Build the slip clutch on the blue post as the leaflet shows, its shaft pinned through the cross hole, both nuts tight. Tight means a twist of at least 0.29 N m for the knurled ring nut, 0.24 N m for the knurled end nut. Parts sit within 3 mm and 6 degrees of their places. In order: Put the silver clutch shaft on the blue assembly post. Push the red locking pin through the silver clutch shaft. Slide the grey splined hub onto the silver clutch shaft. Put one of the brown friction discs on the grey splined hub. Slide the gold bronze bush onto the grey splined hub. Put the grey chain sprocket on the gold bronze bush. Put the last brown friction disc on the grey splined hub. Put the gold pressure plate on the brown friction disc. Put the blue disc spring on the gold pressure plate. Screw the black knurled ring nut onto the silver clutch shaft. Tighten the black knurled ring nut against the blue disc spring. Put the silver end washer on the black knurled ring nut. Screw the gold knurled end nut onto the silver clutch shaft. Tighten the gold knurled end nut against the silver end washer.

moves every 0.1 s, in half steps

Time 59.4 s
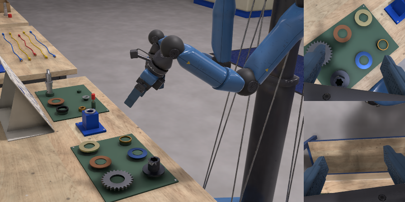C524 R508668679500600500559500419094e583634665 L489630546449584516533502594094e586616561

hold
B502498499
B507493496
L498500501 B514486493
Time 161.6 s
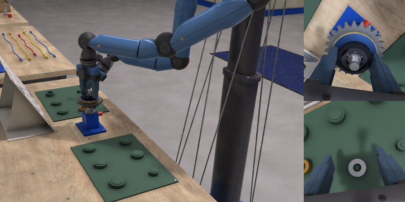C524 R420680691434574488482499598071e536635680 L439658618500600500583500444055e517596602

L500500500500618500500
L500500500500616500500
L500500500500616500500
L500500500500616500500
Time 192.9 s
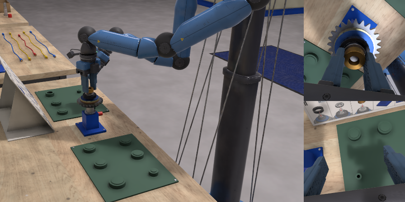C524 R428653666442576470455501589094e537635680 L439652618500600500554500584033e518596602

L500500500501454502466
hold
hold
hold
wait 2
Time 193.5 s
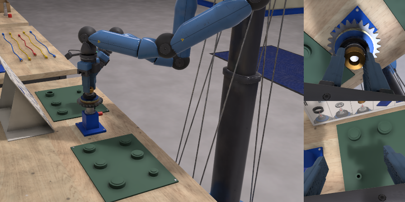C524 R428653666442576470455501589094e537635680 L439652618500600500543500590033e518597602

L500500500500550500500
L500500500500600500500
L500500500500614500500
L500500500500616500500
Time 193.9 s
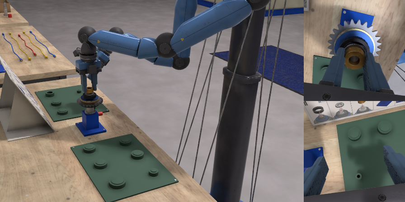C524 R428653666442576470455501589094e537635680 L439653618500600500586500551033e518596602

L500500500500616500500
L500500500500616500500
L500500500500618500500
L500500500500616500500
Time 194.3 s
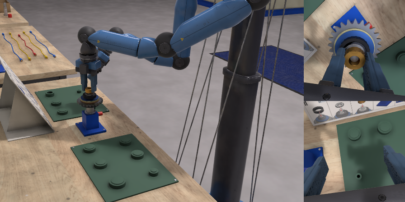C524 R428653666442576470455501589094e537635680 L439653618500600500589500454033e517596602

L500500500500616500500
L500500500500618500500
L500500500500618500500
L500500500500616500500
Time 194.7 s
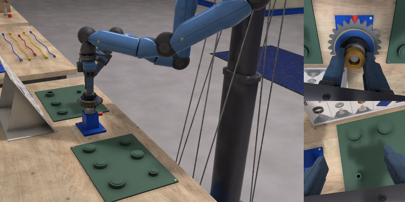C524 R428653666442576470455501589094e537635680 L439653618500600500519500402033e517596602

L500500500500616500500
L500500500500616500500
L500500500500616500500
L500500500500616500500
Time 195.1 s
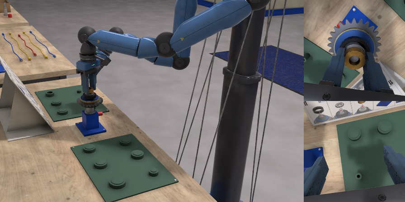C524 R428653666442576470455501589094e537635680 L439653618500600500436500423033e517596602

L500500500500616500500
L500500500500616500500
L500500500500618500500
L500500500500618500500
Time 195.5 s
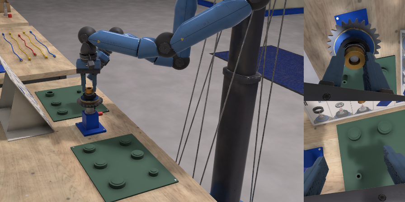C524 R428653666442576470455501589094e537635680 L439653618500600500400500503033e518596602

L500500500500616500500
L500500500500616500500
L500500500500616500500
L500500500500614500511
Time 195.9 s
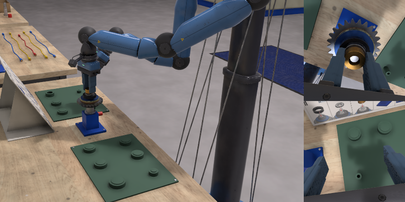C524 R428653666442576470455501589094e537635680 L439653618500600500439500579033e518596602

L500500500500600500500
L500500500500580500500
L500500500500546500500
hold
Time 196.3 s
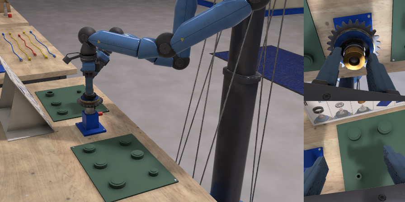C524 R428653666442576470455501589094e537635680 L439653618500600500484500599044e518596602

L500498500500502500500
hold
L502500499
hold
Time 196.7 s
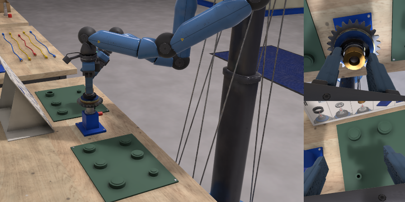C524 R428653666442576470455501589094e537635680 L439653618500600500484500599044e518597602

hold
hold
L500500500500450500500
L500500500500400500500
L500500500500386500500
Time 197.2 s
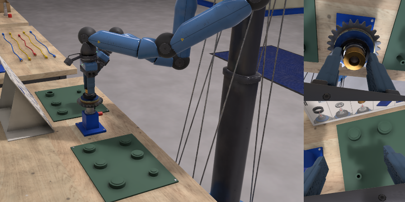C524 R428653666442576470455501589094e537635680 L439653618500600500458500591044e518597602

L500498500500384500500
L500498500500384500500
L500500500500384500500
L500500500500384500500
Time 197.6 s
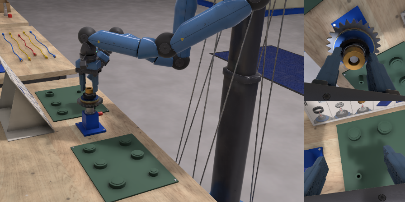C524 R428653666442576470455501589094e537635680 L439653618500600500403500525044e518596602

L500498500500384500500
L502498499500384500500
L502500499500384500500
L500500500500384500500
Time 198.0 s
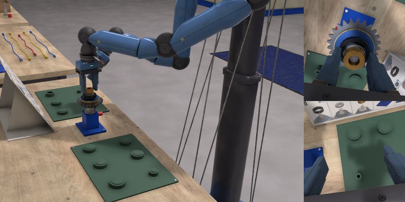C524 R428653666442576470455501589094e537635680 L439653618500600500427500431044e518596602

L500500500500384500500
L500500500500384500500
L500500500500384500500
L500498500500382500500
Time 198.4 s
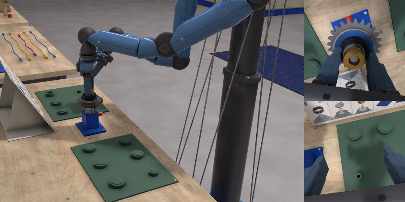C524 R428653666442576470455501589094e537635680 L439653618500600500508500400044e517596602

L502498499500382500500
L502500499500384500500
L500500500501384502500
L500498500501384502500
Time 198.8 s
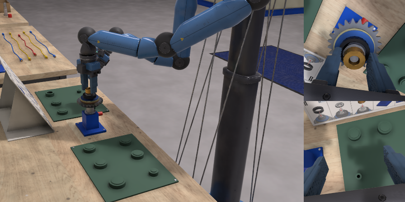C524 R428653666442576470455501589094e537635680 L439653618500600500583500444044e518596602

L501500502500384500500
L500500500500384500500
L500498500500384500500
L500500500500384500500
